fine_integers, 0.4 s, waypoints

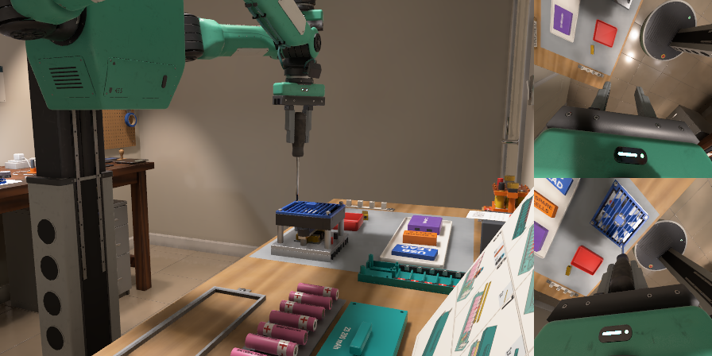R 483 117 241, -2 -2 -100, -61 -79 3, 29. L 405 337 441, 0 -1 -100, -96 -28 0, 45. Base. Camera 878 -851 309, -43 89 -15, 90 44 -1
48254,11723,24114,29505,-10086,-195,2875,40454,33666,44138,25024,-18869,68,4526,0,0,0

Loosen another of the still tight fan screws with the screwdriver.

48308,12075,24150,31039,4597,-158,0,40477,33699,44126,25020,-18866,75,4526,26,-51,4
